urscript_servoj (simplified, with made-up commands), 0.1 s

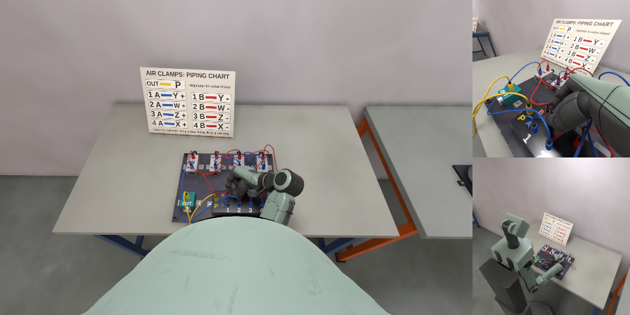R joints 26 -3 117 49 -103 -23, 443 24 72, -21 49 -85, 92 40 0, 0, tips 20 43 149, 23 68 151, 8 53 77, -13 52 67. Torso joints 703. Base. Head 0 56. Camera 99 0 811, 56 0 -83, 0 -100 0
servoj([0.4618, -0.0548, 2.0488, 0.8532, -1.7912, -0.3946])
rq_move(255)
set_thumb([0.020, 0.043, 0.149])
set_index([0.023, 0.068, 0.151])
set_middle([0.008, 0.053, 0.077])
set_ring([-0.013, 0.052, 0.067])
set_torso([0.703])
set_base([0.000, 0.000, 0.0000])
set_head([0.0014, 0.9773])

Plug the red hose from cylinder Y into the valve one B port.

servoj([0.4602, -0.0616, 2.0307, 0.8420, -1.7774, -0.4116])
set_thumb([0.023, 0.078, 0.133])
set_index([0.029, 0.032, 0.133])
set_ring([-0.013, 0.051, 0.068])
set_base([0.000, 0.000, -0.0001])
